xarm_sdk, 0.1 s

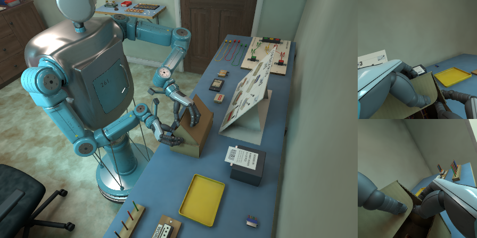R 517 -103 98, 95 19 -25, 22 -97 11, 0, tips 14 39 124, 17 52 125, 4 52 125. L 527 -58 147, 27 -50 -83, -95 -2 -30, 48, tips 17 -12 125, 21 -73 125, 4 -76 125. Base. Camera 776 -613 783, -32 63 -71, 92 39 -6
right.set_servo_cartesian([517.5, -102.5, 98.5, 157.1, -74.1, 35.0])
right.set_gripper_position(0)
right.move_thumb(13.7, 39.1, 123.7)
right.move_index(17.1, 52.2, 125.2)
right.move_middle(4.4, 51.5, 124.7)
left.set_servo_cartesian([527.0, -58.3, 146.7, -160.2, -28.6, -98.5])
left.set_gripper_position(422)
left.move_thumb(17.1, -12.1, 124.8)
left.move_index(20.7, -73.4, 125.5)
left.move_middle(4.3, -76.1, 125.0)
base.move(0.0, 0.0, 0.0)

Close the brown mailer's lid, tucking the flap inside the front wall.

right.set_servo_cartesian([517.8, -103.3, 93.0, 157.7, -73.2, 34.4])
right.move_thumb(12.7, 55.4, 117.6)
right.move_index(19.9, 35.5, 118.1)
right.move_middle(4.4, 48.5, 123.3)
left.set_servo_cartesian([529.7, -57.1, 145.7, -160.0, -28.4, -98.4])
left.set_gripper_position(255)
left.move_thumb(15.0, -18.4, 123.8)
left.move_index(20.7, -71.2, 124.5)
left.move_middle(4.3, -73.7, 125.0)
